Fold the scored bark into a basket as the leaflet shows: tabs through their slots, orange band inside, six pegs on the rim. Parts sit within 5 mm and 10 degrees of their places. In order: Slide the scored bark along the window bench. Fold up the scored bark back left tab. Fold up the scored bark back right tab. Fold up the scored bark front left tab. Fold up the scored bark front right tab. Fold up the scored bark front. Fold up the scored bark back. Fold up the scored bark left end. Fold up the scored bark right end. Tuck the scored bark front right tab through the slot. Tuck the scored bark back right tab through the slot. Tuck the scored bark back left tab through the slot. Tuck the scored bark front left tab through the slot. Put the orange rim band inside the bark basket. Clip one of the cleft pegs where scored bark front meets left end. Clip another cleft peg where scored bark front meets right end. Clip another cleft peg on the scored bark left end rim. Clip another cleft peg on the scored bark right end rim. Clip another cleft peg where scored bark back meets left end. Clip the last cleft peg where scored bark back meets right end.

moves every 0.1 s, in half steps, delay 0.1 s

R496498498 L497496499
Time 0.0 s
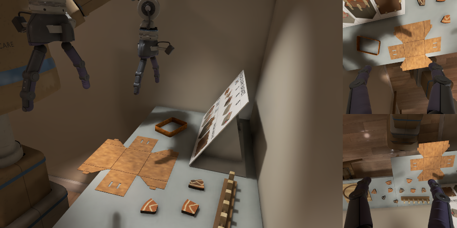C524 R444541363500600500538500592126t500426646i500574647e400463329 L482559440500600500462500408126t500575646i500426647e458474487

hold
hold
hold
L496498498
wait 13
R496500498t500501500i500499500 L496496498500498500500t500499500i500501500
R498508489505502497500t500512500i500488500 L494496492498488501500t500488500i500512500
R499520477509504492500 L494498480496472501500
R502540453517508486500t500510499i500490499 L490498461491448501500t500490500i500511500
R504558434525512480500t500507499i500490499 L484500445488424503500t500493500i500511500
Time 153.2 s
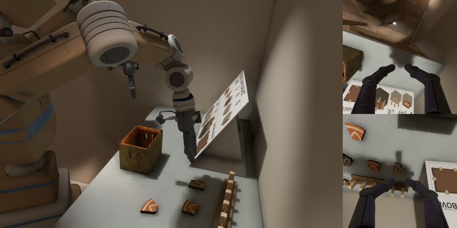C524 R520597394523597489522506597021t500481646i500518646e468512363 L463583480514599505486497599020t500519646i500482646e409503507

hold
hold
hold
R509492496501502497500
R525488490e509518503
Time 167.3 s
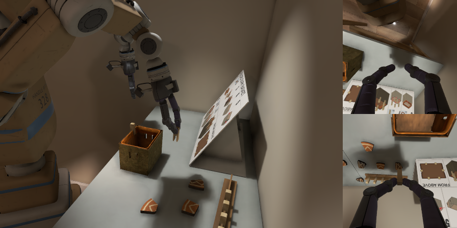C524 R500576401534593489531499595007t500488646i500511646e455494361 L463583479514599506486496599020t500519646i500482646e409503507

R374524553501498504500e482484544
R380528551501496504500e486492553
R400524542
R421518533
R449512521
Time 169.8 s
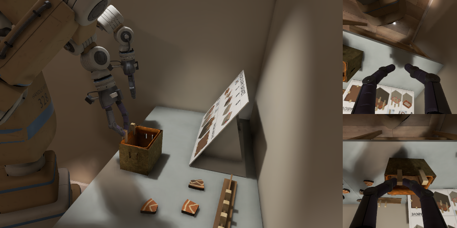C524 R465592416534594492528498596007t500488646i500511646e453495378 L463583480514599506486496599020t500519646i500482646e409503507

R497498499t500503499i500496499
R497494499t500499500i500501500
R499484498t500497500i500503500
R499474498t500495500i500505500
R505470497t500494500i500506500
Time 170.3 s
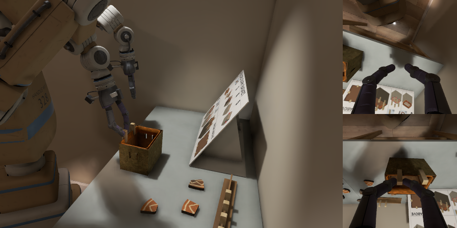C524 R465589415534594493528497596013t500484646i500514647e452494377 L463583480514599506486496599020t500519646i500482646e409503507

R516472489t500497500e493488476
R544480472
R569490460500502500500i500501500
R595498444498504501500
R610504434
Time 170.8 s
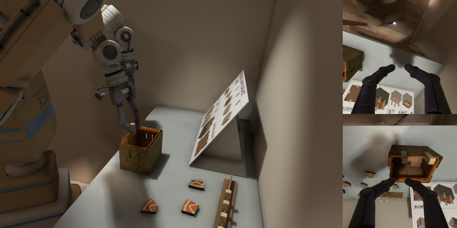C524 R477585409533594492529498596021t500481646i500519647e454494368 L463583480514599506486496599020t500519646i500482646e409503507

R613508432499502498500e528532445
R616512432498504497500e524532457
R614518434e527538469
R614524434499502498500e537552472
R613528435499502498500e540560480
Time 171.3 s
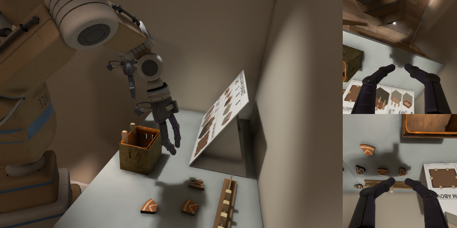C524 R509590390532594490531499595021t500481646i500519647e461503354 L463583479514599506486496599020t500519646i500482646e409503507

R611532436498504497500e539564493
R603532441e535562505
R595530444498502497500e533562516
R573522457e526552521
R548512474e519536524
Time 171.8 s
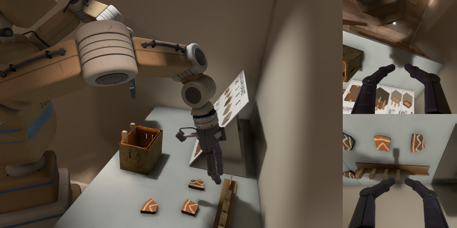C524 R539599372531594489534500594021t500481646i500519647e472521353 L464583479514599506486496599020t500519646i500482646e409503507

R522504490e511522516
hold
R498496501
hold
R497498502
R497504502500502500500
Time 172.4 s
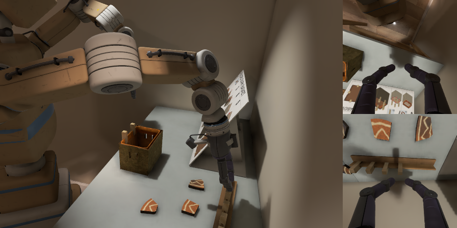C524 R543600371532594489534500594021t500481646i500519647e473523354 L463583479514599506486496599020t500519646i500482646e409503507

R498512504
R498522504e510526508
R498530504
R498526501
R497516502t500505500i500495500
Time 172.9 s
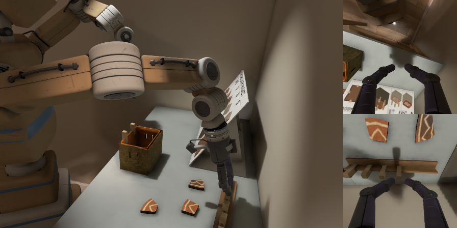C524 R543607371532594488535500594021t500481646i500519647e475528354 L464583479514599506486496599020t500519646i500482646e409502507

R496506501
Rt500505500i500495500
R494494499t500505500i500494500
R494488499t500505500i500494500
R497480499t500502499i500497499
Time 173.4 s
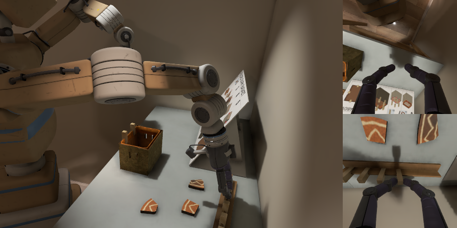C524 R543608371532594488534500594010t500487647i500513647e474528353 L463583479514599506486496599020t500519646i500482646e409502507

R496470501t500505497i500491495
R493460505499496498500t500509495i500485492
R485452510500492500500t500511495i500484493
R470446528500480500500
R451440546500466500500i500486494
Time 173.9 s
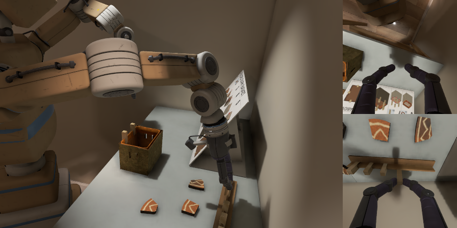C524 R541599373533594490530500595007t500488646i500511646e472522351 L463583479514599506486496599020t500519646i500482646e409502507

R433434565500452500500
R421432579498442501500
R417432584498436501500e474456491
R415434585499436503500e474458498
R413450589499434503500e483472504
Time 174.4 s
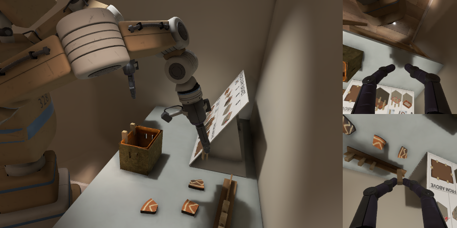C524 R523581392535594507480501598007t500488646i500511646e465510346 L463583480514599506486496599020t500519646i500482646e409503507

R414470591501432502500e491482508
R411494593501430502500e497492514
R408512595499428503500e507502524
R409524597499428503500e513508533
R413526592501432502500e514508541
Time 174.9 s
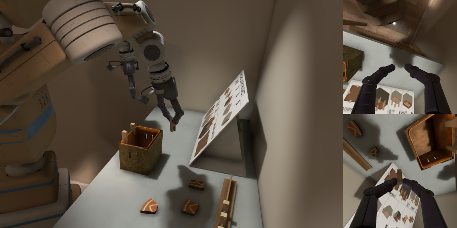C524 R499578418523594525425501566007t500488646i500511646e465508350 L463583479514599506486496599020t500519646i500482646e409503507

R427524577501442502500
R443516558501456502500
R463510538501474502500
R479504519501486502500
hold
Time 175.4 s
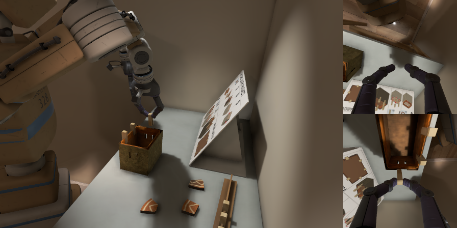C524 R484584433511594532405501531007t500488646i500511646e466509358 L463583480514599506486496599020t500519646i500482646e409503507

hold
hold
R497498502501498502500
R492500503501496502500
R491502504502496499500
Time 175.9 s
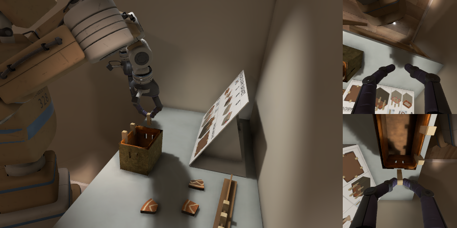C524 R483584434509594533404499528007t500488646i500511646e467510358 L463583480514599506486496599020t500519646i500482646e409503507

R492502503502496499500
R494506502
R496512501
R498512501
R498510501
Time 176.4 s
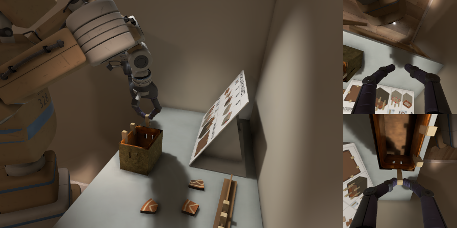C524 R482587435508594534403499526007t500488646i500511646e468511358 L463583480514599506486496599020t500519646i500482646e409503507

hold
hold
hold
hold
R497502499
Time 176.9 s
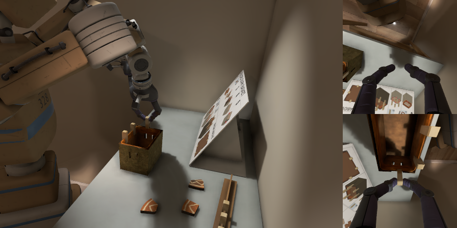C524 R482588435508594534403499526007t500488646i500511646e468512358 L463583480514599506486496599020t500519646i500482646e409503507

R497506499
R498512501
R498514501
R496510501
R496506501t500508497i500489496
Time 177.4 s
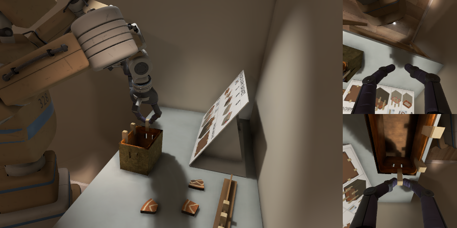C524 R482591435508594534403499526007t500488646i500511646e469514358 L463583480514599506486496599020t500519646i500482646e409503507

R498500501t500503499i500496499
R498492501t500499500i500501500
R496482501t500497500i500503500
R497474499t500495500i500505500
R503468493500504500500
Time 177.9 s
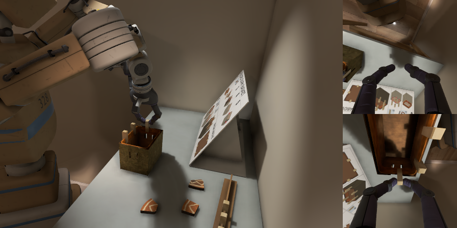C524 R482590435508594534403499526012t500485646i500514646e469513358 L463583480514599506486496599020t500519646i500482646e409503507

R510466483498510501500i500503500
R529466461500526500500t500498500i500502500e486482476
R548466436499542498500
R562468414499556498500
R573472401498564501500
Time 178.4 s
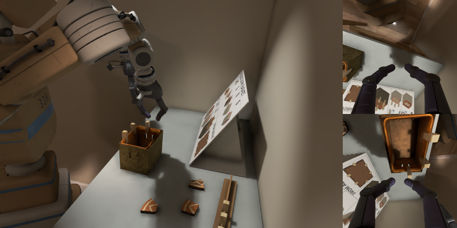C524 R491581424516594531412500548020t500481646i500518647e465509348 L463583480514599506486496599020t500519646i500482646e409503507

R577474396500568500500
R576480399499568498500e490498471
R575498400497568499500e496502483
R572520404497566499500e500504493
R574542403497564499500e507514495
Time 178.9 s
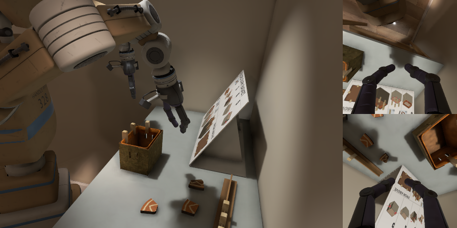C524 R512578396530594516458499591021t500481646i500518647e462510339 L463583479514599506486496599020t500519646i500482646e409503507

R574554406499562498500
R571560410499562498500
R568562412498560497500
R559556420496554498500
R550544434499544498500
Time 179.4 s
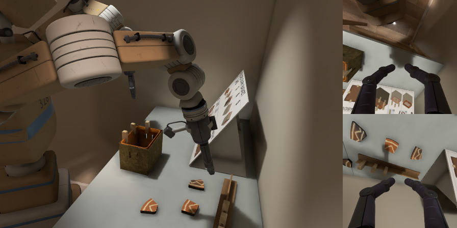C524 R532594370534594496514499599021t500481646i500518647e468519340 L464583479514599506486496599020t500519646i500482646e409503507

R534530455499530498500
R519516475498518497500
R506504491
R499500498499502498500
hold
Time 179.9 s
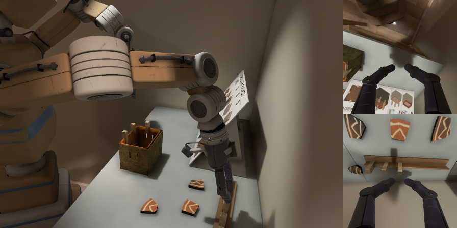C524 R539600361533594488534500594021t500481646i500518647e471523343 L463583479514599506486496599020t500519646i500482646e409503507

hold
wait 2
R497496502
R495496503
R495496503
hold
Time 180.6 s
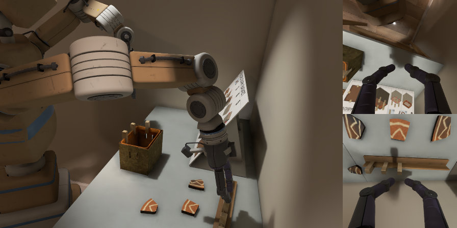C524 R539600361533594488534500594021t500481646i500518647e471523343 L463583479514599506486496599020t500519646i500482646e409503507

hold
R497502502
R495512503
R495522503501500502500
R495528503
R495524503
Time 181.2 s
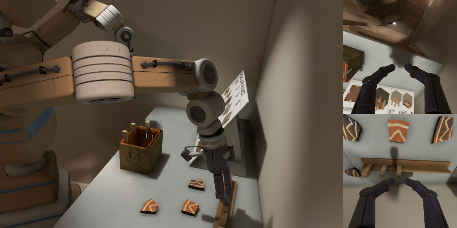C524 R539606362532594489534500594021t500481646i500518647e472526343 L463583479514599506486496599020t500519646i500482646e409503507

R494516502t500505500i500495500
R496506501
R496498498t500505500i500495500
R496494498t500505500i500495500
R496490498t500505500i500495500
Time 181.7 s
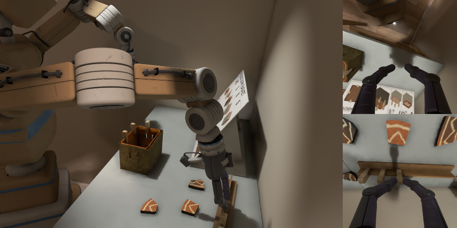C524 R539608361532594489534500594010t500487646i500513647e472527342 L463583479514599506486496599020t500519646i500482646e409503507

R496480501t500502499i500497499
R497468502t500505497i500490495
R493460505500496500500t500509495i500485492
R486450507500492500500t500510495i500484493
R466438518500480500500t500511496
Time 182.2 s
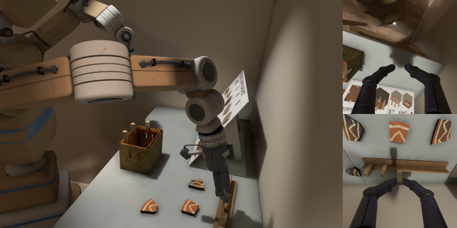C524 R538601362532594490532500595007t500488646i500511646e471524342 L463583479514599506486496599020t500519646i500482646e409503507

R447430532498464501500i500486494
R427420543498450501500e465454466
R416414551500440500500e459454465
R410410557500434500500e452448470
R409416558499434503500e456452479
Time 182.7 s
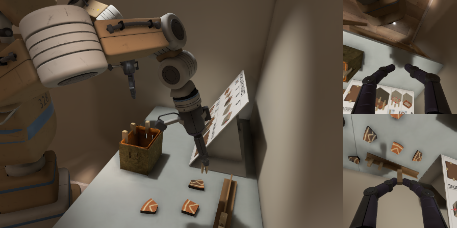C524 R521581373535594504490500599007t500488646i500511646e462514333 L463583479514599506486496599020t500519646i500482646e409503507

R407440559499434503500e468470481
R404468561499430503500e476490480
R400502564499426503500e489506481
R396530567501424502500
R397544566501424502500
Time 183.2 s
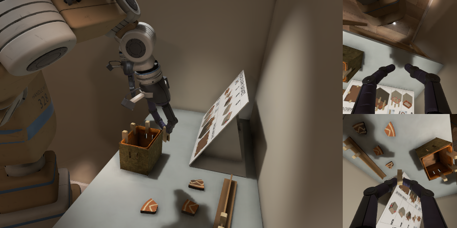C524 R493574391524594525426501568007t500488646i500511646e453508325 L463583479514599506486496599020t500519646i500482646e409503507

R405548563499428503500
R420540553499442503500
R440530539502458503500
R464516522502474503500
R482506510501488502500
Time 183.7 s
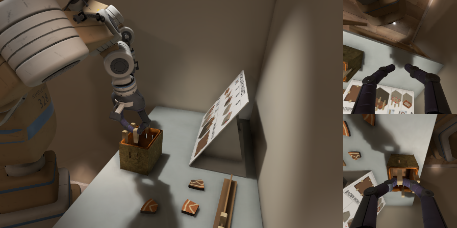C524 R475583403509594532404500527007t500488646i500511646e457511327 L463583480514599506486496599020t500519646i500482646e409503507

R492500506
hold
hold
R498496501500498500500
hold
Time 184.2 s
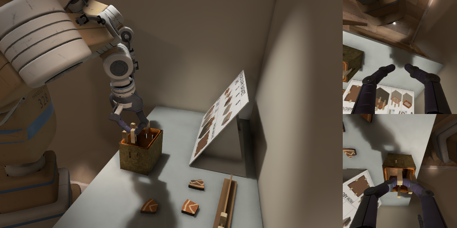C524 R474584404509594533403500525007t500488646i500511646e457511328 L463583479514599506486496599020t500519646i500482646e409503507

R497498499500500500500
hold
R497498499501502502500
R499500498501504502500
R498502497501506502500
R498504497501504502500
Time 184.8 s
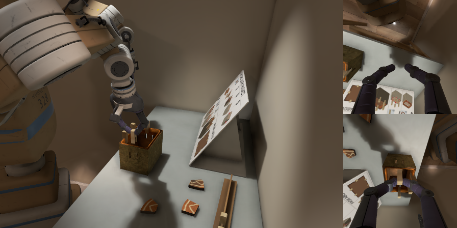C524 R474584403508594533404499527007t500488646i500511646e457512327 L463583479514599506486496599020t500519646i500482646e409503507

R497508499501502502500
R497512499
R496512501
R497508502
R498504501
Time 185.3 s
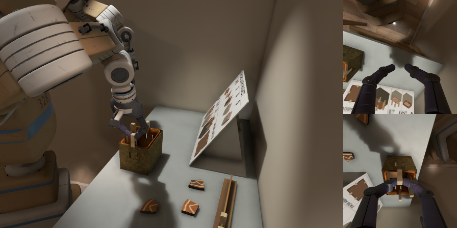C524 R474587403508594534404497528007t500488646i500511646e458514326 L463583479514599506486496599020t500519646i500482646e409503507

hold
hold
hold
R497500502
R497506502
R497512499
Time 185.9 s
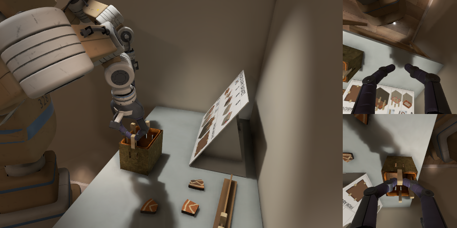C524 R474589403508594534404498528007t500488646i500511646e459515326 L463583479514599506486496599020t500519646i500482646e409503507

R497514499
R497510502
R497504502t500508496i500489496
Rt500503499i500496499
R497494499t500499500i500501500
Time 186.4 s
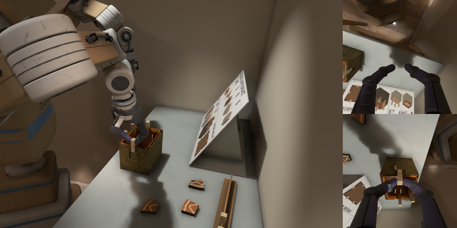C524 R474592403508594534404498528007t500488646i500511646e459516326 L463583479514599506486496599020t500519646i500482646e409503507

R497484499t500497500i500503500
R498474501500502500500t500495500i500505500
R505468497500506500500t500494500i500506500
R514464488499512498500t500496500i500504500
R535462469499530498500
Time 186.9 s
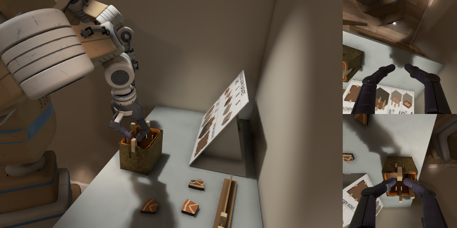C524 R476586402509594534405498532019t500481646i500517646e457514325 L463583479514599506486496599020t500519646i500482646e409503507

R557464449500548500500e480492482
R577466432500562500500
R589468422497574499500
R594480418496578498500
R595494420496578498500
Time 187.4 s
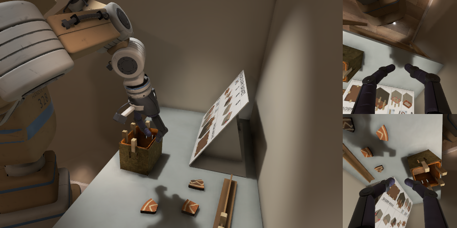C524 R493578387522594526429497570021t500481646i500518646e454513321 L463583479514599506486496599020t500519646i500482646e409503507

R590520423496574498500e516504516
R587544426496570498500e524512520
R588560427498570497500e533522526
R583568431498568497500
R578566434498564497500
